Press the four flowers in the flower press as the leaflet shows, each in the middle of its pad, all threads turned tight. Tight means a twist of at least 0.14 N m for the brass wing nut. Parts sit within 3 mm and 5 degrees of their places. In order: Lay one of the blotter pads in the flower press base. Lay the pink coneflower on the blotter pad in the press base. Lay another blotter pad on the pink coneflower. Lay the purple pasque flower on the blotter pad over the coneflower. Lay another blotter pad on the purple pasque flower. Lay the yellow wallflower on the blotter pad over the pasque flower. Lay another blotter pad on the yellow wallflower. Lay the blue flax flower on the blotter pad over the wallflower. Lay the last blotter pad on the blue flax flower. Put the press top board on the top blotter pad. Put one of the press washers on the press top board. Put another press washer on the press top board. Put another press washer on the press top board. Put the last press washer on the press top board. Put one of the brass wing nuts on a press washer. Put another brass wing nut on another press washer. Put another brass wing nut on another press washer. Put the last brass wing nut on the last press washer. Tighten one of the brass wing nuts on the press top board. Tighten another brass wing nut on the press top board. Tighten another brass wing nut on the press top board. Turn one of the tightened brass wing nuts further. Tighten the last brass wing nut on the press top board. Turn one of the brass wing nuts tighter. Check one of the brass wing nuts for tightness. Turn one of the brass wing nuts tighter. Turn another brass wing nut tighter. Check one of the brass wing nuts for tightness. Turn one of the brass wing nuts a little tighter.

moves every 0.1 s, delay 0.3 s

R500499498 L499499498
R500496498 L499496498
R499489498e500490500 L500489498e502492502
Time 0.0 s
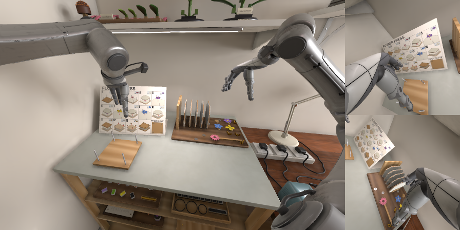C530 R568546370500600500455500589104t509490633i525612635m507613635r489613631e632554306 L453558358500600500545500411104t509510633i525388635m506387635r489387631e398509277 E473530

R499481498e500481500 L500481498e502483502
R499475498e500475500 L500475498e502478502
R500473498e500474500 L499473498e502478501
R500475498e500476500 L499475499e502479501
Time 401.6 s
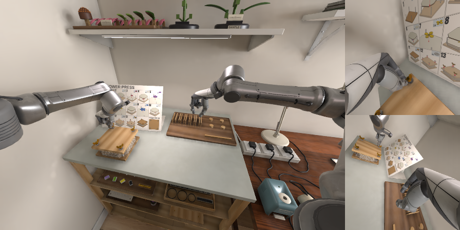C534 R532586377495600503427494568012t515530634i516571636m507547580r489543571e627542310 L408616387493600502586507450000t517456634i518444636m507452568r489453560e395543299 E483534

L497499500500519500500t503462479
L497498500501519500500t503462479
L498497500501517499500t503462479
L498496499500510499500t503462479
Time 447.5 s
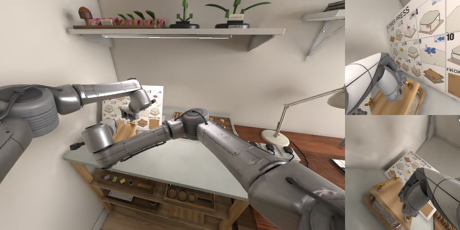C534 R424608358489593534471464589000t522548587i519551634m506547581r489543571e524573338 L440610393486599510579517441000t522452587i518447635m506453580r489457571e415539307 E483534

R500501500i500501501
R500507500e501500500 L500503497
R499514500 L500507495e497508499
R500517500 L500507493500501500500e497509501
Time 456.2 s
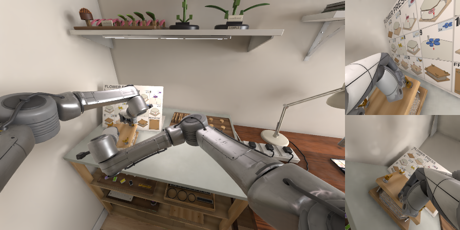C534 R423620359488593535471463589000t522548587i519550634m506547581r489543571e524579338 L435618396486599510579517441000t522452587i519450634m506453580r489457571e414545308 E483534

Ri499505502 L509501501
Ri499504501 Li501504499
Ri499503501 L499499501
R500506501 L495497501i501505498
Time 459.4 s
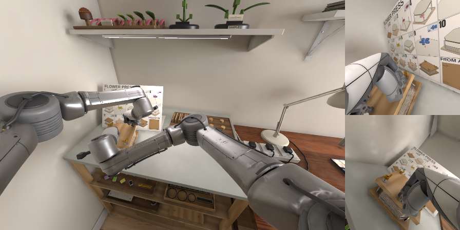C534 R424620359488593535471463588000t522548587i518552635m506547581r489543571e524579337 L441618391485598511578518440000t522452587i519450634m506453580r489457571e414544308 E483534

L486500504i498492503
L489500507
L493500509
Li498492503
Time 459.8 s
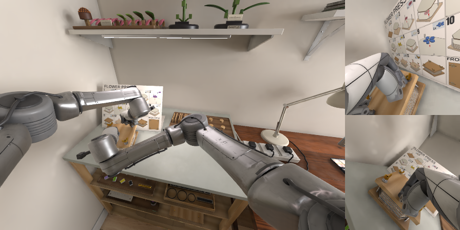C534 R423620359488593535471463588000t522548587i518552635m506547581r489543571e523579337 L437618391485598510578518440000t522453587i520455632m506453580r489457571e411544307 E483534

Li499493502
L502499498
R501505500i500499500 L503497495i499497501
R501497500 L503493495
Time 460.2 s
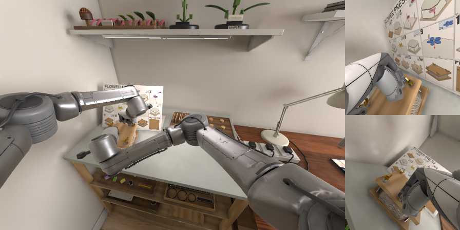C534 R423620359488593535472463588000t522548587i518552635m506547581r489543571e524579338 L434618394485598510578518440000t522453587i518447635m506453580r489457571e412544307 E483534

R501488500 L504488497i501504499
R501479500 L507486501i501506498
R501475498e498485503 L509486502i501503499
R501477498i500501500 L509487503i500503499
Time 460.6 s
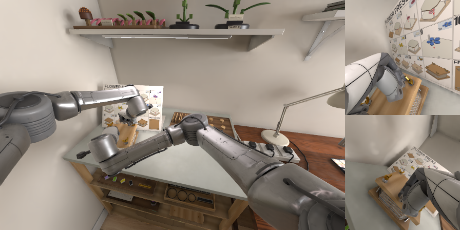C534 R424620359488593535471464589000t522548587i519552634m506547581r489543571e524579337 L435617393485598510578518440000t522452587i518442636m506453580r489457571e411543306 E483534

R501482499 L508490503i500499500
R500489499 L504494502i500502500
Ri500499500 Li500501500
R500499499i500498500 Li500502499
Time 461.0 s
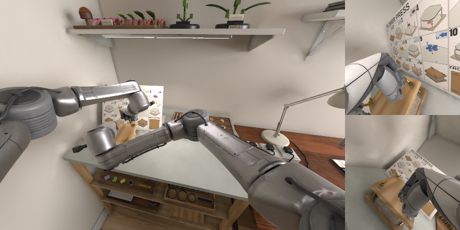C534 R424611359489593534471464589000t522548587i519551634m506547581r489543571e524574338 L438612393486598510578518440000t522452587i518447635m506453580r489457571e414540307 E483534

Ri500499500 Li500501500
Ri500501500 L501499498
hold
R501501499
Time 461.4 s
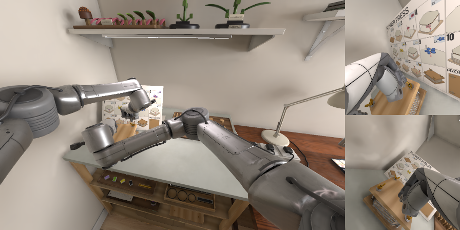C534 R424609359489593534471464589000t522548587i519551634m506547581r489543571e524572338 L439610394486598510578518440000t522452587i519449634m506453580r489457571e415540307 E483534

R501507499 L499503497
R501514499i500502501 L498507495501499499500
R500517499500501500500 L497508493
R500516499 L496505492
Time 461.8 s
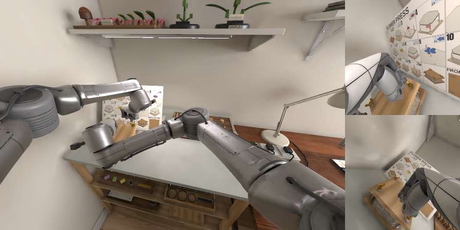C534 R424609359489593534471464589000t522547587i519550634m506547581r489543571e524572338 L439610394486598510578518440000t522452587i519449634m506453580r489457571e415540307 E483534

R500514499e499506498 L497505492
R501513499 L498507494
R501510499 L499510496
R501509499 L499510498
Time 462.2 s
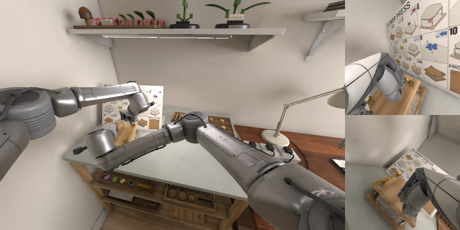C534 R424615359489593534472464589000t522548587i519551634m506547581r489543571e524577337 L438613392486598511579518441000t522452587i519449634m506453580r489457571e412541306 E483534

R501507500 L497506502
R501507500i499501500 L495502505
R501507500 L494501508
L495500510
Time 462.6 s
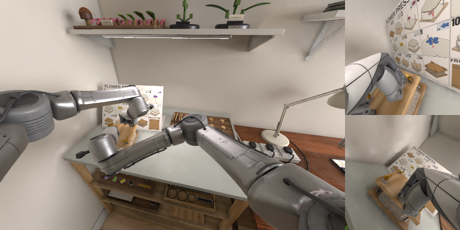C534 R424620359489593535472464589000t522548587i519551634m506547581r489543571e524579337 L437617390486598511579518441000t522452587i519449634m506453580r489457571e411543306 E483534

Ri499502501 L500500510
Ri499501500 L504500509i500499500
Ri499502501 L508500508
L512500508
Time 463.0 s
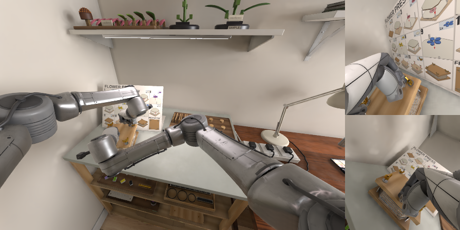C534 R423621359489593535472463589000t522548587i519551634m506547581r489543571e524580337 L435618394486598511579517441000t522452587i519449634m506453580r489457571e412544307 E483534

Ri500499500 L515501506i501504499
Ri500499500 L514501502
L509500500
Li500502499
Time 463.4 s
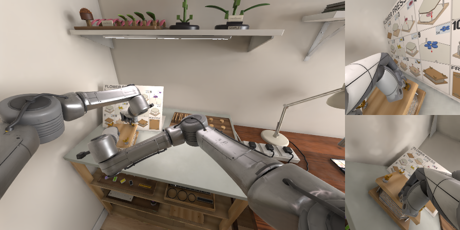C534 R424620359488593535472463589000t522548587i518553635m506547581r489543571e524579337 L437618398486598511579518441000t522452587i518444635m506453580r489457571e416546309 E483534

L497499500
R501505501 L494497501i499499500
R501497501 L494492500i500498501
R501488500 L497487498i500498501
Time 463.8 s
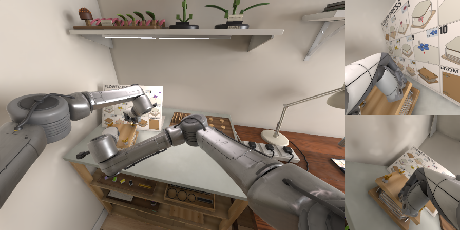C534 R423620359488593535472463589000t522548587i518552635m506547581r489543571e523579337 L440618398486598511579518441000t522452587i519450634m506453580r489457571e419546309 E483534

R501480499e499487503 L500486493
R501475498 L502487489i499498501
R501476498 L502488489
R500482499 L502489491
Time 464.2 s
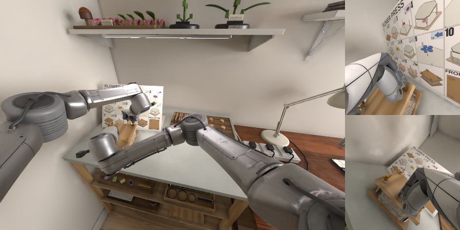C534 R424618359489593534472464589000t522548587i519552635m506547581r489543571e524578337 L439616398486598511579517441000t522453587i519450634m506453580r489457571e418544308 E483534

R500489499 L502493495
hold
hold
hold
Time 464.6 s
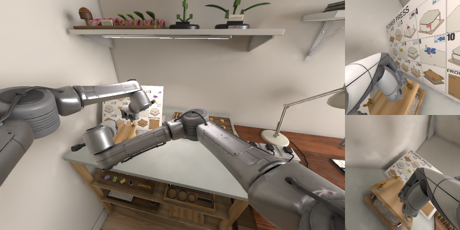C534 R424610359489593534472464589000t522548587i519552635m506547581r489543571e524573338 L439611394486598511579518441000t522453587i519449634m506453580r489457571e415540307 E483534

hold
R501499499502500500500 L494496498500498500500
R501499499503500501500 L486493498500495500500
R500500498505500502500 L472490499500489500500
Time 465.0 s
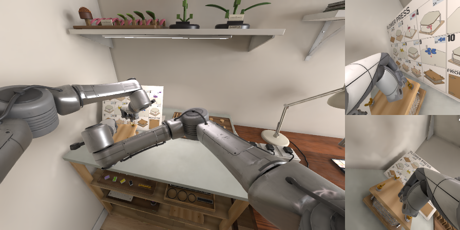C534 R424609359489593534472464589000t522548587i519552635m506547581r489543571e524573338 L439610394486598511579518441000t522453587i519449634m506453580r489457571e415540307 E483534

R500500498508500502500 L461489499500485500500
R501500498510499503500 L451493499500482500500
R501501497511499503500e502503500 L448498498499481501500
R501501498509500503500 L454503499499483501500
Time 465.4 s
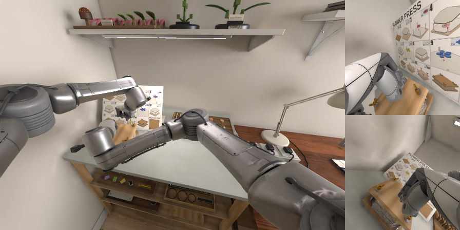C534 R424609359488591539473459587000t522548587i519552635m506547581r489543571e524573338 L431608394485598509585517450000t522453587i519449634m506453580r489457571e413539306 E483534

R501500499507500503500 L464505499500486501500
R501500499505500502500 L476506498500491500500
L488504498500495500500
L496501499
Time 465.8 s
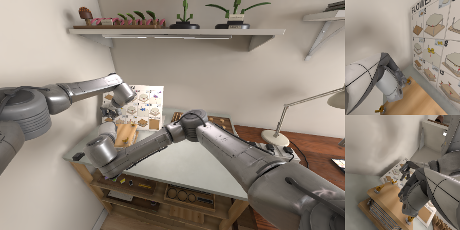C534 R424609359484584552474446580000t522548587i519552635m506547581r489543571e524575338 L411607394484599504595517473000t522453587i519449634m506453580r489457571e411541305 E483534

hold
hold
hold
hold
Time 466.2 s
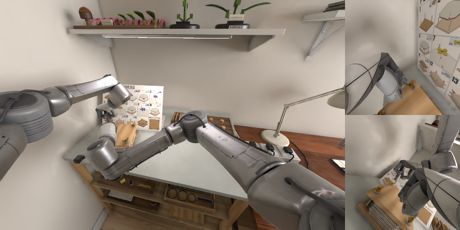C534 R424609359483582554475443578000t522548587i519552635m506547581r489543571e524576337 L406609394484599503596517479000t522453587i519449634m506453580r489457571e410543306 E483534

R501506498501500500500 L503502496501500501500
R501513498 L505505494
R501517498 L505506493
R501516499e500508498 L505504493
R501514499e500506498 L505505493
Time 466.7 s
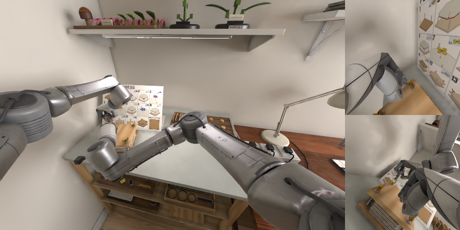C534 R424611359483582555475443578000t522548587i519552635m506547581r489543571e523576337 L406610393483598504596518479000t522453587i519449634m506453580r489457571e410543306 E483534

R501512499e500506498 L504507494
R501511498e500507498 L502509496
R501511499e500507498 L501510498
R501508499e500506498 L497507497
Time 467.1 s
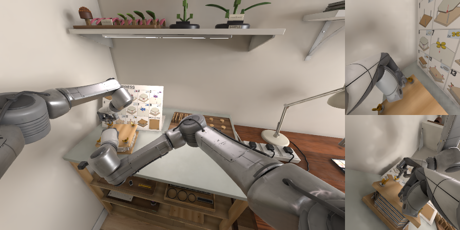C534 R424618359483582555475442578000t522548587i519552635m506547581r489543571e523580336 L408613391482598504596518479000t522453587i519449634m506453580r489457571e409544305 E483534

R501507500e500503499 L492502496
L488500498
Ri501497499 L487500503
Ri501496499 L489500507
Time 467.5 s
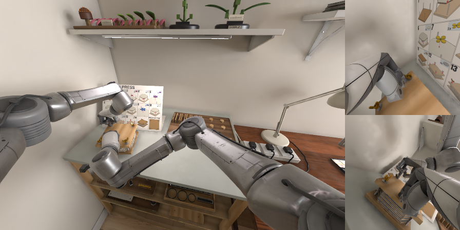C534 R424621358482581555475442577000t522548587i518554635m506547581r489543571e523582336 L407617390482598504596518479000t522453587i519449634m506453580r489457571e408546305 E483534

L493500509i500498501
L497500511
Ri500495498 L501500512i499496501
Ri501494498 L506500511i499496501
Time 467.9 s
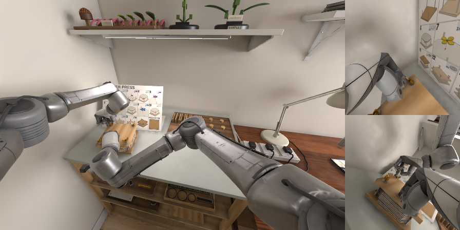C534 R423621359482581555475442577000t522548587i518554635m506547581r489543571e523582336 L402616392483598504596518479000t522453587i519451634m506453580r489457571e407546305 E483534

Ri501494498 L509500509
L511500507
Ri501493498 L513500504i500502500
L514500500
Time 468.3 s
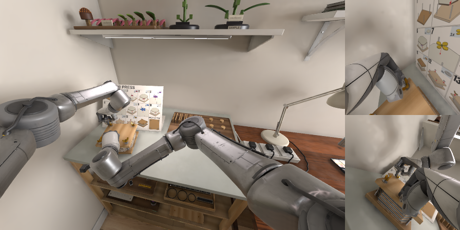C534 R424621359482581556475442577000t522548587i518554635m506547581r489543571e523582336 L403616396483598504596518479000t522452587i518447635m506453580r489457571e412548307 E483534

Ri501493498 L513500497
L511500493
Ri501494498 L508500490i501507498
L504500487i501509498
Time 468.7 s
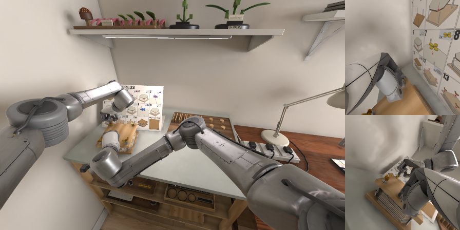C534 R424621359482581555475442577000t522548587i518552635m506547581r489543571e523582336 L407617397482598504596518479000t522452587i517441636m506453580r489457571e417549309 E483534

L500500484i501509497
L495499482i501512496
L493499485i501509497
L494499492i500503499
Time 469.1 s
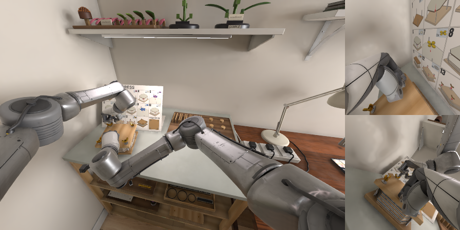C534 R423620358482581555475442577000t522548587i519550634m506547581r489543571e523582335 L409617394482598505596518479000t522452587i518440637m506453580r489457571e414547307 E483534

Ri501496499 Li499499500
hold
hold
R501500499i500497499 Li499497501
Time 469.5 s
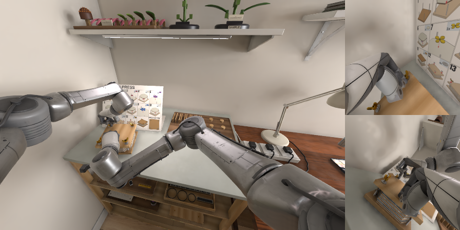C534 R423621359482581555475442577000t522548587i519551634m506547581r489543571e523582336 L407617391483598505596518479000t522453587i520454633m506453580r489457571e408546306 E483534

R501495497i500498499 Li499496502
R501490497 Li499495502
R500487500 Li499498501
R493490512 Li499495502
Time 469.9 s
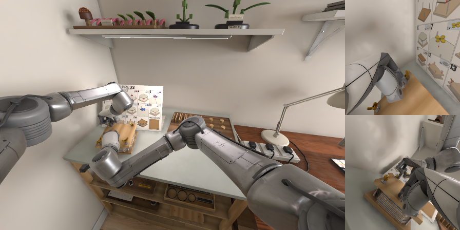C534 R424620358482582555475442578000t522548587i519550634m506547581r489543571e523582336 L407617390483598504596518479000t522453587i519453633m506453580r489457571e408546305 E483534

R486495524i500501501e493493499 Li498494502
R489502519t500501500e493496498 Le502506500
R496507507i500502501e497502498 Li498493502
R500510500i499503501e500506498
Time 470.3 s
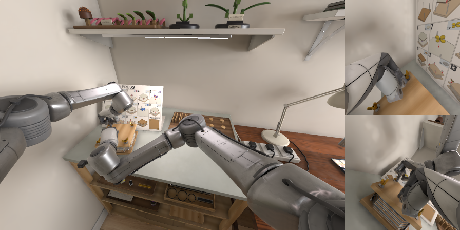C534 R422617361483582555475443578000t522547587i519548633m506547581r489543571e522580336 L407617390483598504596518479000t522453587i519452633m506453580r489457571e408546305 E483534

R501509499 Li498493502
R501508499
R501509500 Li498493502
Ri500499500
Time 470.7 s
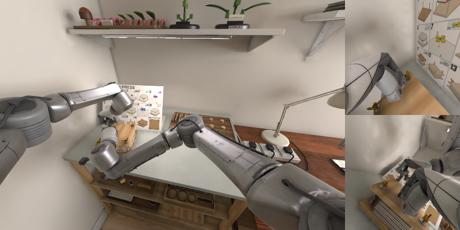C534 R420620365483582555475442578000t523548587i519550634m506547581r489543571e521580335 L407617390483598504596518479000t522453587i519450634m506453580r489457571e408547305 E483534

hold
hold
hold
L493500496
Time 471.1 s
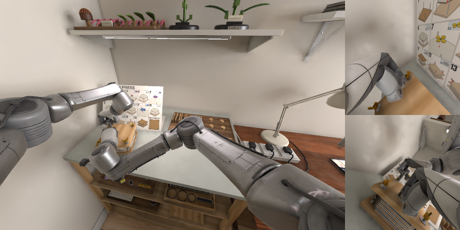C534 R419621365482581556475442577000t523548587i518553635m506547581r489543571e520581336 L407617391483598504596518479000t522453587i518448635m506453580r489457571e408547306 E483534

L487500494
L484500496
L486500501
L490500506
